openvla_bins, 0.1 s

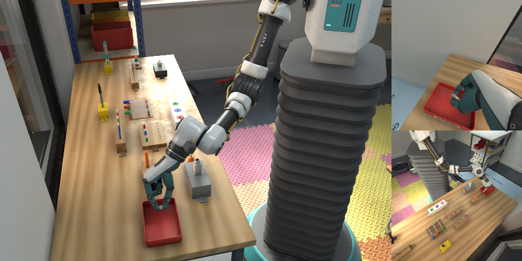R -98 206 978, 9 99 15, -98 11 -14, 0, tips 15 35 124, 16 56 125, 7 44 65, -10 41 58, -22 41 52. Base. Camera 804, -1 -82 -57

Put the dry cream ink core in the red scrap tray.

129 138 129 123 129 127 0 128 128 128 128 128 128 128 128 128 128 128 128 128 128 128 128 128 128
